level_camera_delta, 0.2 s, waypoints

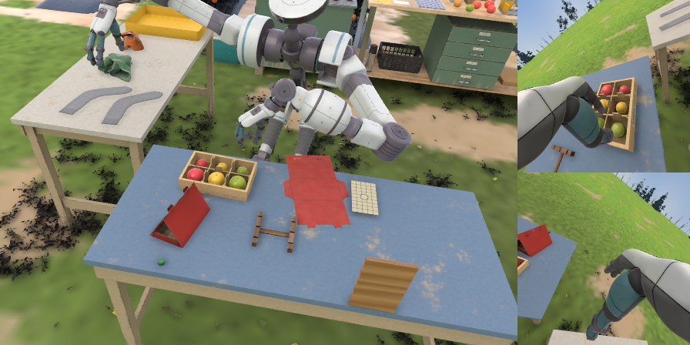R -521 656 1396, 0 100 0, -38 0 -92, 119, tips 21 -14 152, 30 130 154, 6 130 155. L 18 906 1228, -2 100 -2, 93 3 38, 23, tips 22 -28 153, 23 -89 155, 9 -54 93. Base. Camera 1074, 4 65 75, 100 -6 0

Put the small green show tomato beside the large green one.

R500500500500500500500 L528484530501518498499t500501500i500501500m500500500 B500500500
